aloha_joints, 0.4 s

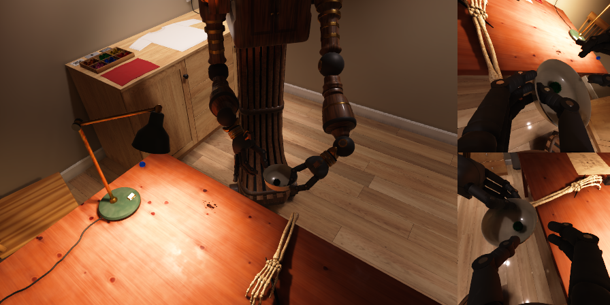R joints -3 1 96 -147 50 -137, 581 -145 125, 67 41 -62, 56 -83 6, 47, tips 0 -33 145, 23 32 147, 0 32 146, -23 100 132. L joints 37 -6 27 63 -60 10, 654 -27 85, 22 -84 -50, -83 -44 36, 0, tips 0 8 144, 23 -4 146, 0 -7 146, -23 -3 145. Torso joints 884. Camera 1413 -305 955, -75 5 -66, 12 99 -6
[0.645, -0.102, 0.469, 1.108, -1.051, 0.170, 0.00, 0.000, 0.008, 0.144, 0.023, -0.004, 0.146, 0.000, -0.007, 0.146, -0.023, -0.003, 0.145, -0.058, 0.009, 1.669, -2.567, 0.866, -2.394, 0.37, 0.000, -0.033, 0.145, 0.023, 0.032, 0.147, 0.000, 0.032, 0.146, -0.023, 0.100, 0.132, 0.884]

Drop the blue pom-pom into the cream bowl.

[0.637, -0.101, 0.484, 1.106, -1.055, 0.181, 0.00, 0.000, -0.012, 0.133, 0.023, 0.006, 0.141, 0.000, 0.010, 0.138, -0.023, 0.010, 0.138, -0.207, 0.205, 1.781, -2.572, 0.706, -2.117, 0.38, 0.000, -0.033, 0.145, 0.023, 0.032, 0.147, 0.000, 0.032, 0.146, -0.023, 0.102, 0.129, 0.885]
